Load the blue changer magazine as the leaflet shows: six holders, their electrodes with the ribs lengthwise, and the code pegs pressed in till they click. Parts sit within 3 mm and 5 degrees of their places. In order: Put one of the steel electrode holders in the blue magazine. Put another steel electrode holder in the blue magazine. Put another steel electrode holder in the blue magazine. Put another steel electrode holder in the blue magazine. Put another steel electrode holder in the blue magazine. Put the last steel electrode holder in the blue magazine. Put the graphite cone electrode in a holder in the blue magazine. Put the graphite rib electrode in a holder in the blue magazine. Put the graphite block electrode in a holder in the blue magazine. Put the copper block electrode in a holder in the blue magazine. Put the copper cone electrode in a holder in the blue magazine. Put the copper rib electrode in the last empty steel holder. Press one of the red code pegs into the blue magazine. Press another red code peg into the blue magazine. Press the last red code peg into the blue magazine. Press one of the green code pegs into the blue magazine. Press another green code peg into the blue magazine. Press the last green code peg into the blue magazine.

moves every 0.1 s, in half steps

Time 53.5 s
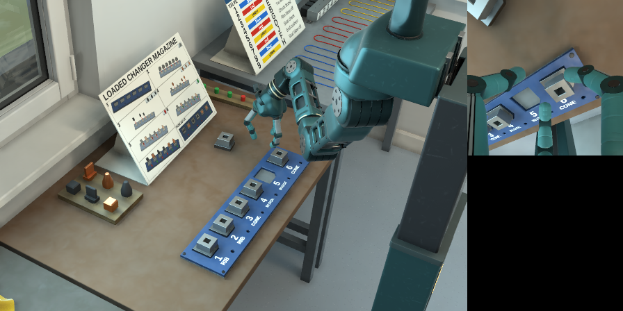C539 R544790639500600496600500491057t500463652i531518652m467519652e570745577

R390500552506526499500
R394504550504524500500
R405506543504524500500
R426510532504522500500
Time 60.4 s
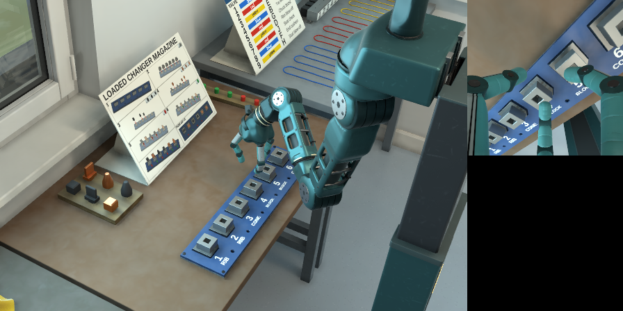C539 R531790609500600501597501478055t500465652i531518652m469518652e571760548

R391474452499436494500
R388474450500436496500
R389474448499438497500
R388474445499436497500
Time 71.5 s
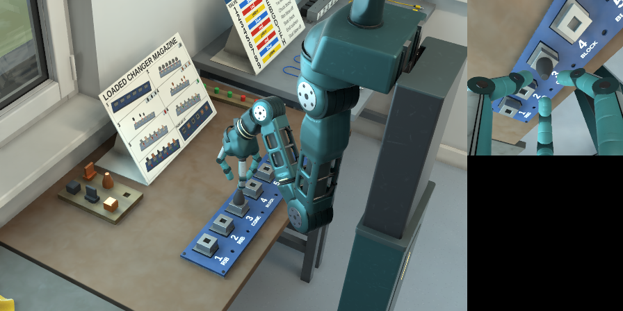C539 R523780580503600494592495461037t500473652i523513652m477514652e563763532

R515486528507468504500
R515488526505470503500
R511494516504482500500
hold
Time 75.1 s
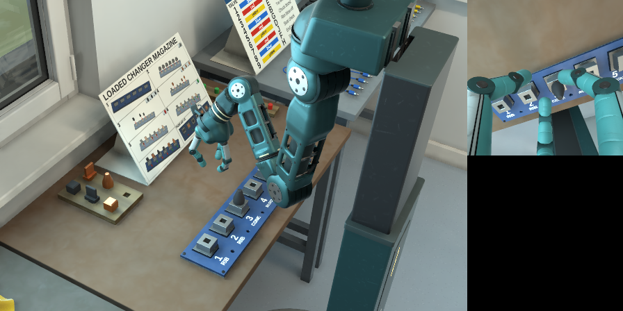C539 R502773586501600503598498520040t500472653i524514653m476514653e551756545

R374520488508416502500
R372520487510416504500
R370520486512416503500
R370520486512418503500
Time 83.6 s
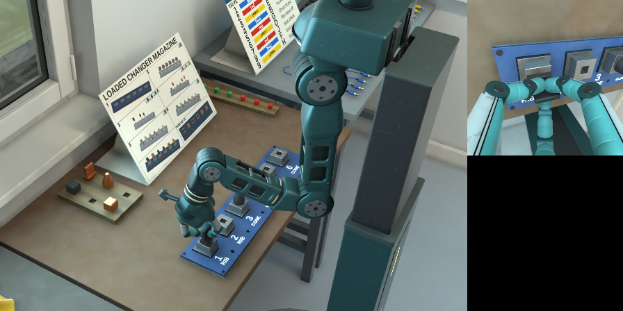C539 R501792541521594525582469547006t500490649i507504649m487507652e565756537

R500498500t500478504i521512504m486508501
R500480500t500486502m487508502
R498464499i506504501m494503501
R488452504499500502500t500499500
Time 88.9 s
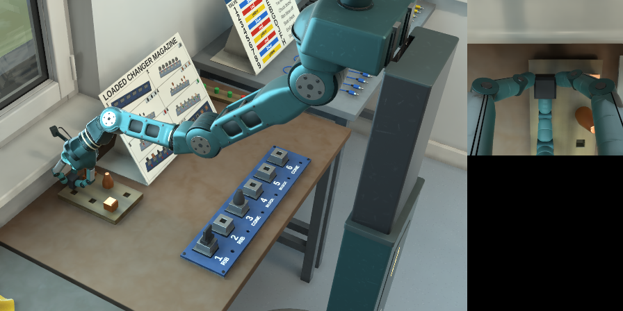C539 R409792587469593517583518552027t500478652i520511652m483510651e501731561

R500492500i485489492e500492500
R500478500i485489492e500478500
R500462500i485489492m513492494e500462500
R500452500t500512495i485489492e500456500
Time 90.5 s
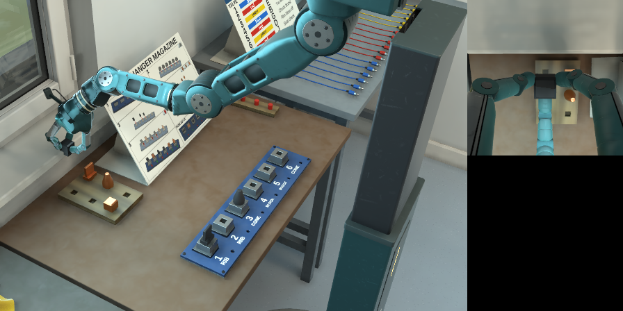C539 R408762587469593517583518552027t500477652i520511652m483510651e501701561

Ri486488492
Ri486487492m513492493
R500498500i486487492m513492493
Ri486487492m513492493
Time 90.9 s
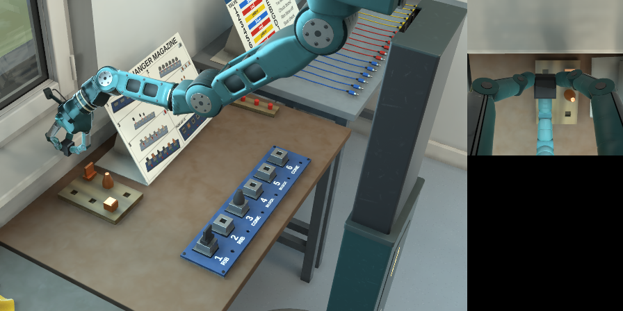C539 R408762587469593517583518552027t500477652i520511652m483510651e501701561

R512500500i486487492m513492493
R531504503498498496500i486487492m512492493
R561512507494498491500i486487492m512492493
R590518511492498490500i486487492m512492493
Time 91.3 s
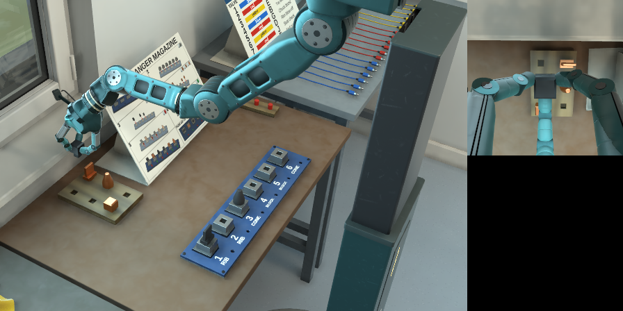C539 R417764588472595515583516553027t500477652i520511652m483510651e506705561

R613524511491496488500t501513494i485486491m514491492
R623524510491496488500t501515493i483485489m516489490
R626522509493498489500t501517492i481483488m518488489
R626524509495498492500t501518492i480483487m519488488
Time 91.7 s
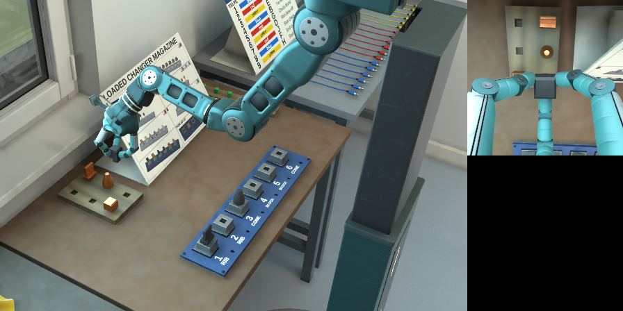C539 R442769590479597509583513554026t500478652i519511652m483510651e522716559

R626524509497498493500i480483487m519488488
R627522511497500493500i480483487m519488488
R629522509i480483487m518488488
R628522506498500496500i480482487m518488489
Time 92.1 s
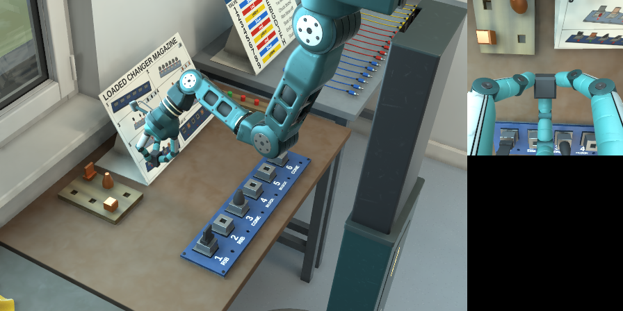C539 R469774592481598507583512554026t500478652i519511652m484510650e540723553

R626524505499498497500i480482487m518488489
R626522505i480482487m518488489
R627524503502500501500t501518491i480482487m518488489
R629522504505500503500t501518491i480482487m518488489
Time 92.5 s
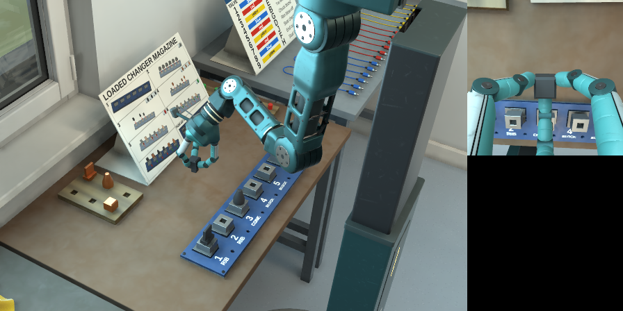C539 R495778593480598508583512555026t500478652i519511652m484510650e553726543

R630522507504502505500t501518491i480482487m518488489
R627518511506504506500i480482487m518488489
R625520511507504504500i480482487m518488489
R621522509507504504500t501518491i480482486m518488489
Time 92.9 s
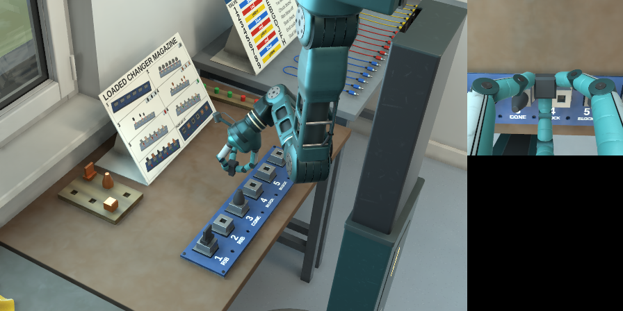C539 R521782595476596512583514553026t500478651i519511652m484510650e558726532

R600526505506504506500t501518491i480482486m518488489
R567530502t501518491i480482486m517488489
R537528501502502501500t501518491i480482487m517489489
R515516502t501518491i480482487m517489489
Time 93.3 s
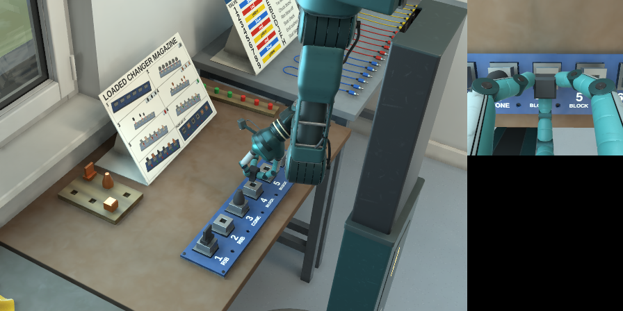C539 R534787595472595515584516552026t500478651i519511651m483510650e556726531

Rt501517492i482483488m515490491
Rt501513495i487485492m510493495
R500500500501500498500t501513495i487485492m510493495
R500504500i487485492m510493495
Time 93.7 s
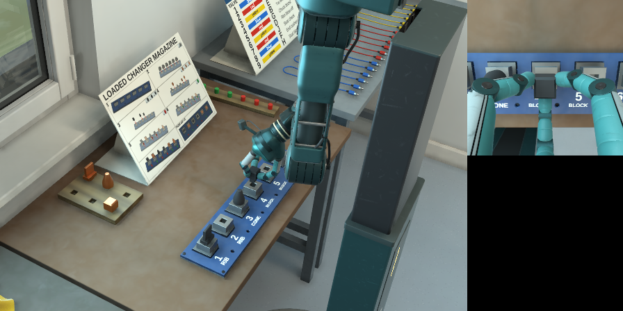C539 R534788595473595515584515552026t500477652i520511652m483510651e556726531

R501514503t501514494i487485492m510493494
R502520504498498499500t501514494i487485492m510493494
R501522503t501514494i487485492m510493495
R500516500t501514494i487485492m510493495
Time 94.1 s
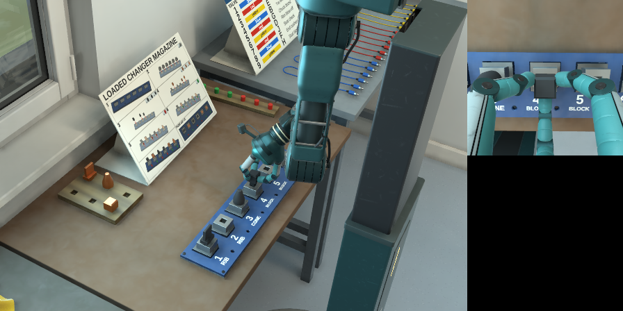C539 R534791596473595514584515553026t500478652i520511652m483510651e556726533

R500508500t501514494i487485492m510493495
Rt501514494i487485492m510493495
Rt501514494i487484492m510493495
Rt501514494i487484492m510493495
R500506500t501514494i487484492m510493495
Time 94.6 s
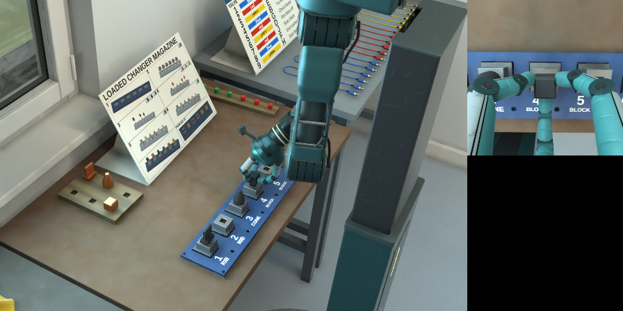C539 R534792596474595514584515553027t500478652i520511652m483510651e557726533

R500516500i487484491m510493494
R500520500i487484491m510493494
R500512500t501514494i487484492m510493495
Rt501514494i487484491m509493495
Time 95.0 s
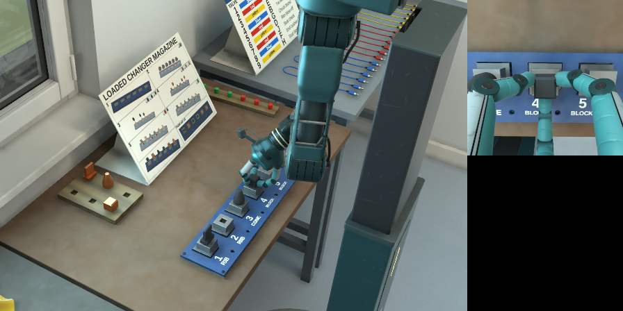C539 R534795596473595514584515553026t500478652i520511652m483510651e557726533

Rt501516493i485483490m512491494
Rt501514493i487484491m509493495
R500502500t500508497i492492496m505496498
Rt500501500i499499500m501500500
Rt500499500i501500500m499500500
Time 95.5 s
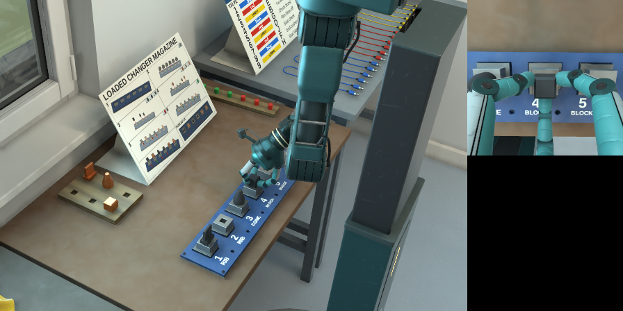C539 R534795596473595514584515553028t500477652i520512652m483510651e557726533

Rt500499500i501501500m499501500
R500492500t500498500i501501500m498501500
R499472502t500498500i502501500m497502500
R489454498499502497500t500495500i504502500m494503501
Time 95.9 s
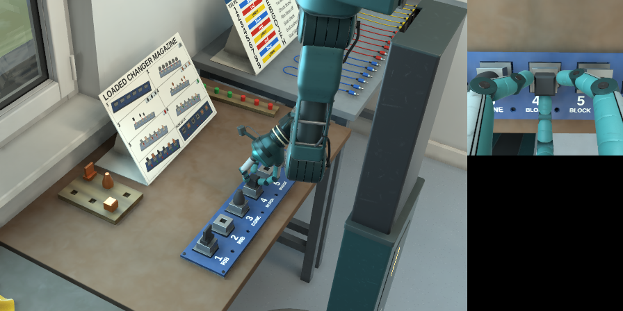C539 R534791596474595514584515553034t500474652i523513652m480512651e557726533

R469450493495504492500m494503501
R441454485490506486500m495503501
R408464478485510482500
R385480474486514484500t500499500
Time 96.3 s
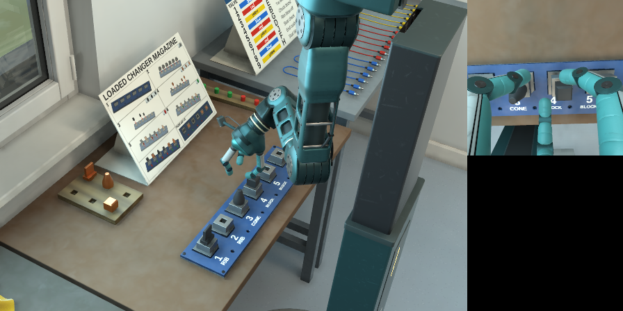C539 R520783592485599508588509547042t500470652i526515652m475515652e558726531

R372494475488518488500
R369506476491518492500
R369512476493518493500
R369512476493518496500
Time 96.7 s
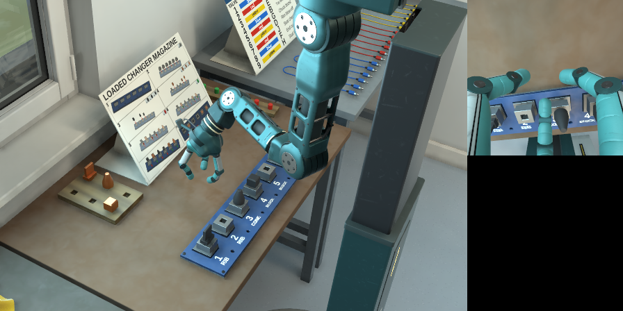C539 R497784587493600504593505536043t500470652i526515652m474515652e556726538

R369510473493520496500
R370512471495520497500
R369512469497518498500
R371512470498518499500
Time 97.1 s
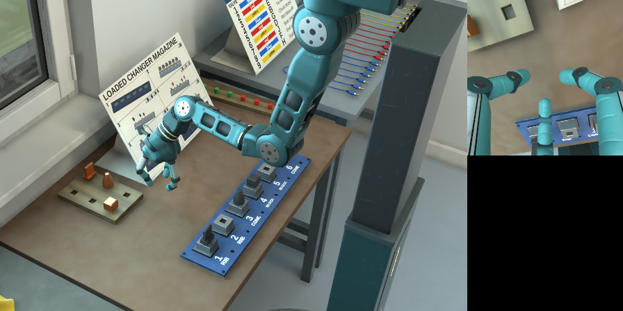C539 R467787580498600500598502522043t500470652i526515652m474515652e543724547

R372512471498520499500
R377514471499522497500
R383514472499524497500
R403516475501522498500
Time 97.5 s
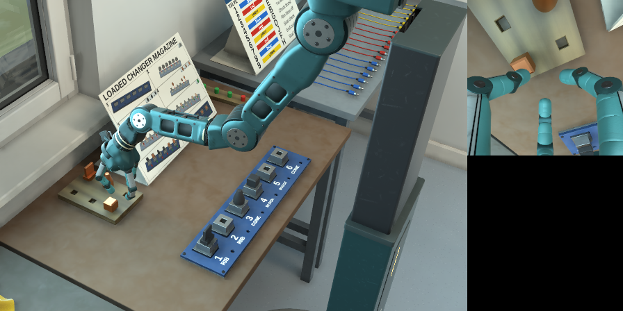C539 R442789574501600499600499506043t500470652i526515652m474515652e522717551

R439524484503516499500
R470524491
R492514498
hold
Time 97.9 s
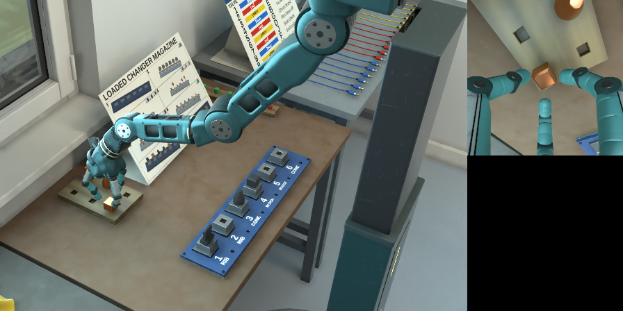C539 R436793572501600501600499501043t500470652i526515652m474515652e512712552

hold
hold
hold
R497514501499502502500
R497528501
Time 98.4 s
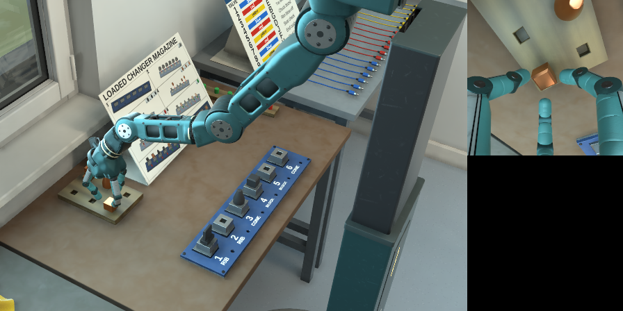C539 R436794572500600500600500500043t500470652i526515652m474515652e512712552

R497534501499500502500
R498532499
R500518500
R500506500
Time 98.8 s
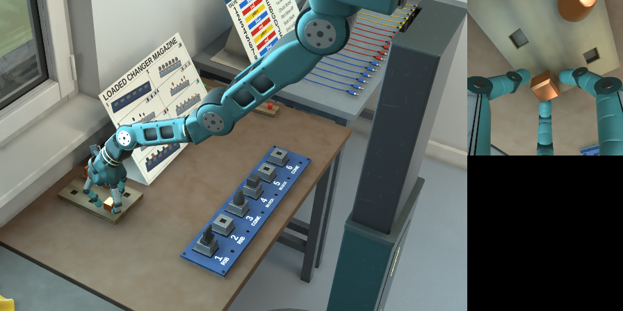C539 R436800572500600500600500500043t500470652i526515652m474515652e507708554

hold
hold
Rt500503500i498499500m502499500
Rt500508500i493496500m507496500
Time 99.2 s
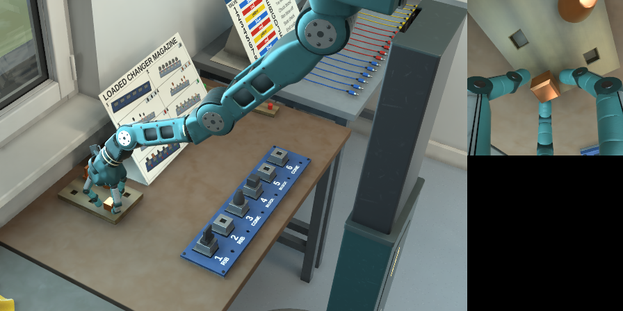C539 R436800572500600500600500500042t500470652i525515652m475515652e507708554

Rt500507500i495497500m505497500
Rt500505498i493496497m507496497
Rt500510495i486492493m514492493
Rt500516492i479488488m522487488
